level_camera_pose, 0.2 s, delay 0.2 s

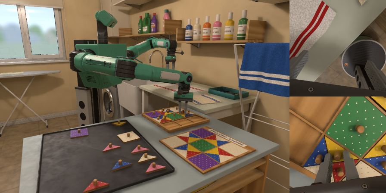R 228 403 1119, -1 100 0, -97 -1 25, 22. L 213 218 1612, 0 100 0, -50 0 -87, 110. Base. Camera 439, 0 26 96, 100 1 0
R557601530499600500403499525022 L553554653500600500450500413110 B500500500

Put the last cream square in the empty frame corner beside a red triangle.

R554594528499600499403499523031
